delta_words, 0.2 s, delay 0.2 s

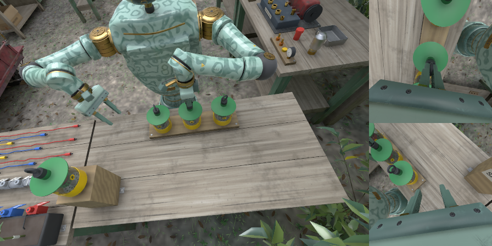R -348 522 355, 43 88 -20, -43 0 -90, 46. L -52 572 436, 1 100 0, -8 0 100, 6. Base. Camera 1581, -11 86 50, 99 12 0

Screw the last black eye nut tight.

R right 0 tipaway 0 L left 1 down 1 away 1 cw 50 tipleft 1 close 3 B500500500
